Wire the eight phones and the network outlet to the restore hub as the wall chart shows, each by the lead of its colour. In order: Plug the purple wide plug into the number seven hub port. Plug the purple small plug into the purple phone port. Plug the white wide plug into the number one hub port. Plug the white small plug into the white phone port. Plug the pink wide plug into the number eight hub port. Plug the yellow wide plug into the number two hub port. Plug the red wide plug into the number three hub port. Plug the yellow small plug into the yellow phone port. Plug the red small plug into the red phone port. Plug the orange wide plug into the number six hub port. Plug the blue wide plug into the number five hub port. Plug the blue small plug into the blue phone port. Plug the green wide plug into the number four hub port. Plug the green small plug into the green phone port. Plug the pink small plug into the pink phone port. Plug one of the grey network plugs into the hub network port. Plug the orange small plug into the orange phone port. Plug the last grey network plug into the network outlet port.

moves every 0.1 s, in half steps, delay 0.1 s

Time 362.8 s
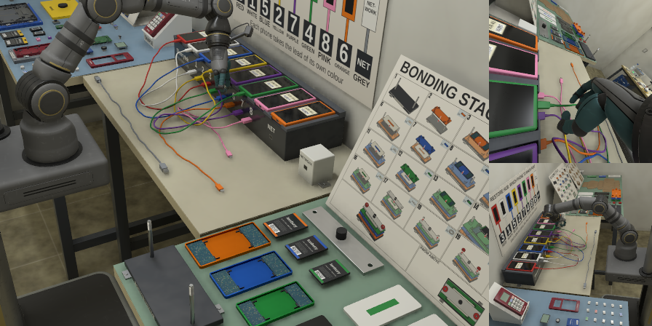C533 R490678611518598497475502403010t514523590i514556591m506536562e415618605

R504548411502580497500
R504550406502582497500
R504552406500580496500
R504554406500578496500
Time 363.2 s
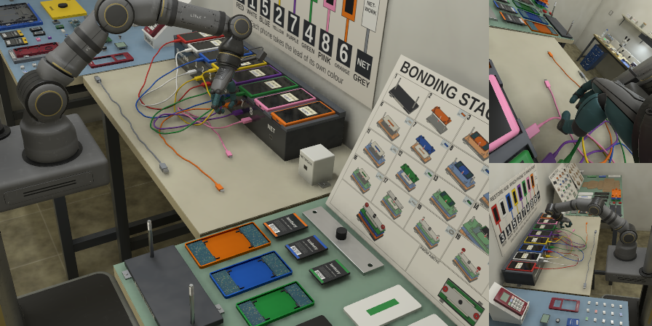C533 R490686595517598490433504425010t514523590i514556591m506536562e424624603

R504550415499564497500
R502542430499548497500
R502526455498528499500
R501514478
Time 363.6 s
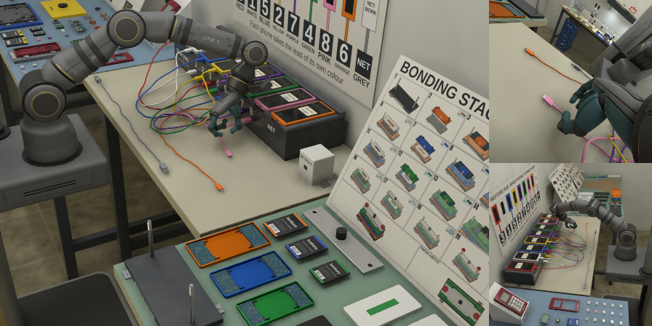C533 R491696579513598483409505460010t514523590i514556591m506536562e432632596

R502504492500504500500
hold
hold
hold
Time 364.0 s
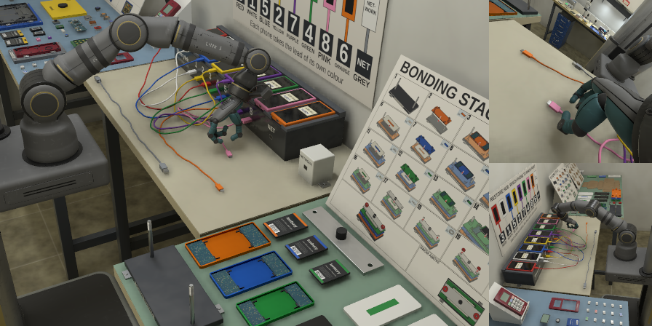C533 R491697577512598482407505463010t514523590i514556591m506536562e433632596

R501522498500502500500t500502500i500498500
R499540497500504500500t500504499i500496499
R499546497t500502500i500499500
R501534498t501504499i501496499
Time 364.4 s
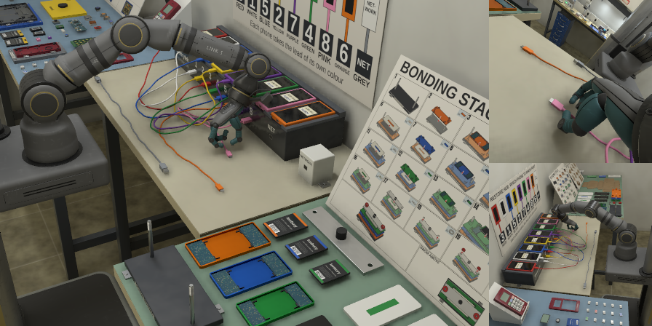C533 R491701577512598482407505464007t514525590i515553591m506536562e433634596

R501520498t501510496i502491496m500500498
R500510500t500499500i500499500m500501500
R500504500i499504502
R500502500t499494503
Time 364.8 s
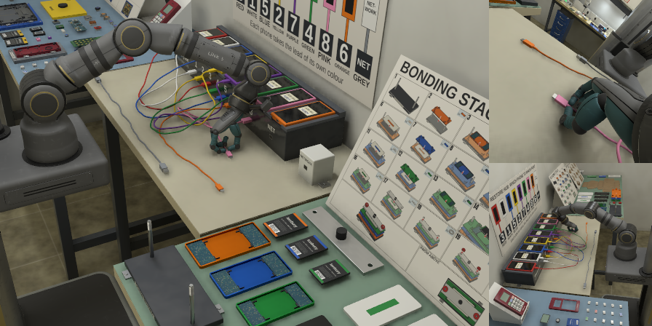C533 R491705577512598482407505465001t515529588i516548589m506537561e434635596

Ri499506503
Ri499506502
Ri499506503
hold
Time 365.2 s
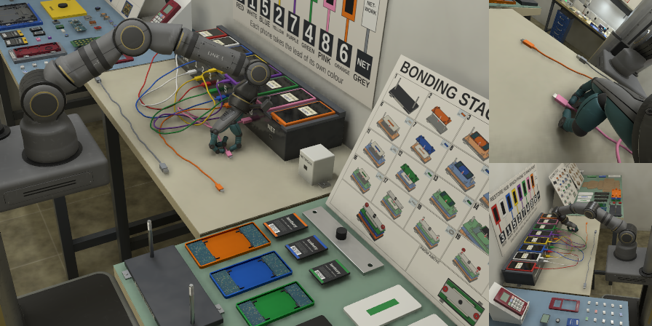C533 R491704577512598482407505465006t515526590i515552590m506537562e434635596

Rt500501501i499501502
R500502500t500504500i500497501
hold
R500502500t500504500i500496501
Rt500503500i500496501
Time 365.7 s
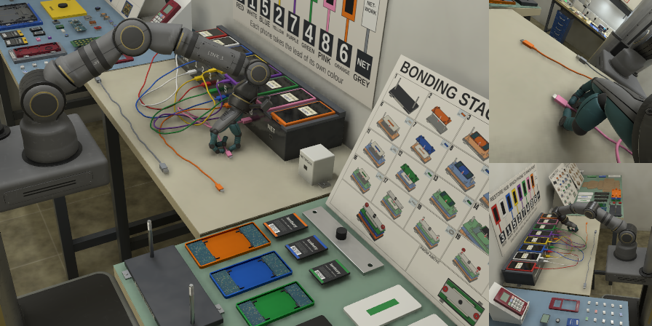C533 R491704577512598482407505465002t515529590i515550591m506537562e434635596

Rt500503500i500496500
Rt500503500i500495500
Rt500503500i501495500
Rt500502499i500497499
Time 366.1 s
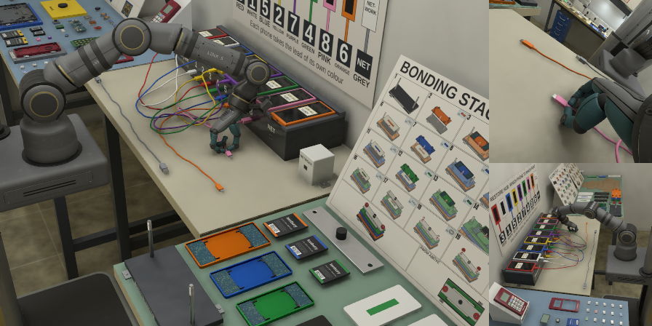C533 R491704577512598482407505465000t515532591i516547592m506537562e434635596

Rt501511493i502490493m500500498
Rt503518488i504483488m500500497
Rt503520486i504482486
Rt503519487m500500497
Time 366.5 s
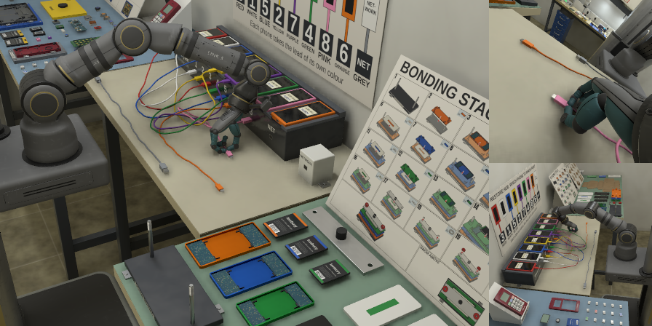C533 R491704577512598482407505465000t515533590i516545591m506537560e434635596

hold
Rm500500497
R503496499
R502490501m500500498
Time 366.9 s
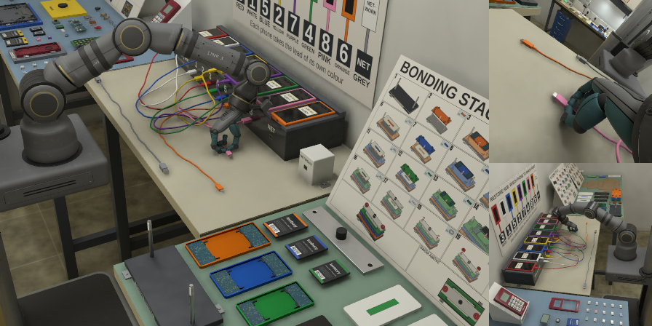C533 R491704577512598482407505465000t515533590i516545591m506537557e434635596

R502478501500490500500t502517488i503484488m500500498
R501468503500478500500t502513492i503487492m500500498
R502460505499460502500t501509495i502491495m500500498
R501458510499446502500m500500498
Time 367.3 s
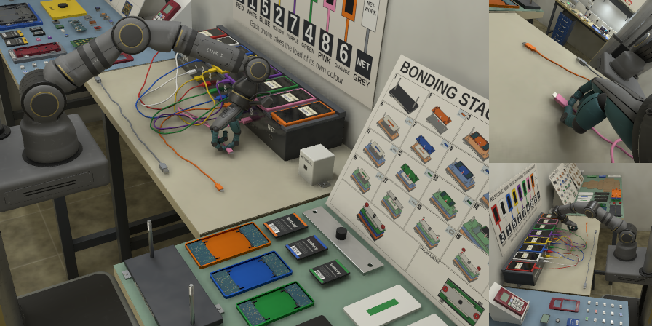C533 R491701577513598483408505460000t515533590i516545591m506537555e433633597

R501458510499436502500t501509495m500501498
R503462511499432502500t500506497i501494497m500501500
R505466512497432501500t500503498i501497498m500500502e453450502
R507470513497432501500
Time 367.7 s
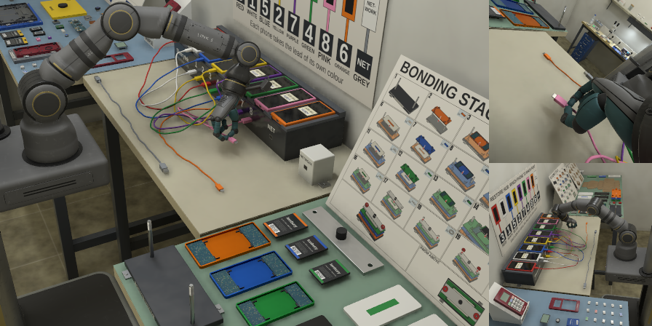C533 R492695579517598488427504432000t515533590i516545591m506538553e426625599

R508474511496432500500t500504498i501496498m500499503
R509476512496432500500m500499503
R509478512497432498500
R509478512498434499500
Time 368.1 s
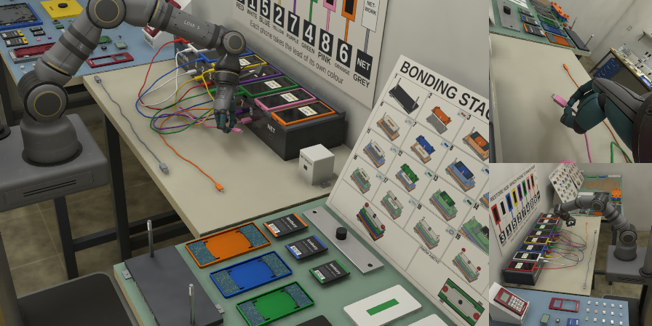C533 R493690581521598493460502408000t515532590i516546592m506537556e418618598

R508480514498434499500
R511480513498434499500
R513480514499432497500
R513480514499432497500
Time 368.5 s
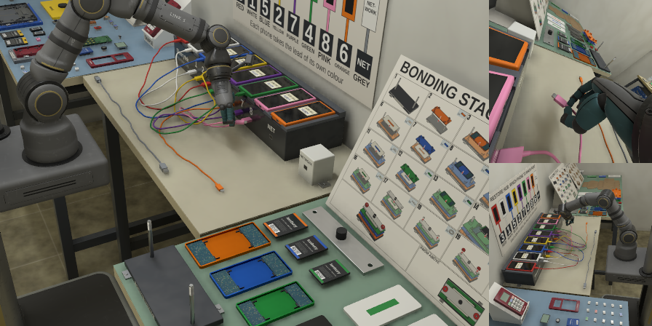C533 R495686584522597501499501400000t515532590i516545592m506537557e411611596

R518482517499434497500
R523484520499440497500
R533492523498456499500
R535498524498474499500
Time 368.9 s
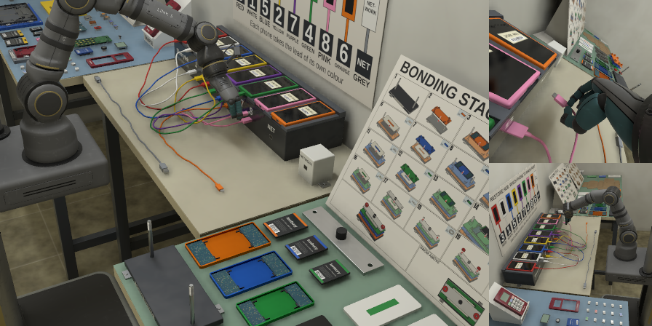C533 R498683588522597510541500409000t515532590i516545592m506537557e404607591

R529502518500488500500
R517500511
R507500504
hold
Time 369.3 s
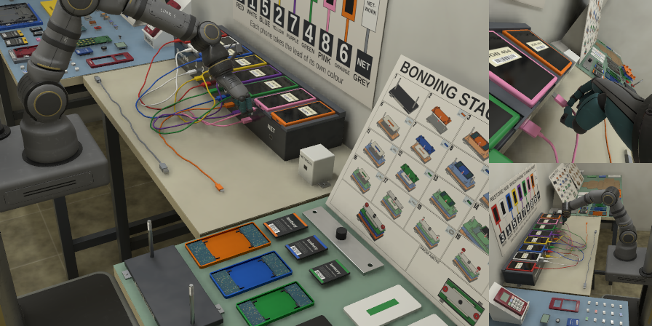C533 R502683591521597511548500412000t515532590i516545592m506537557e406608592

hold
hold
R503498502497500501500
R507496508495500502500
R510496510493500501500
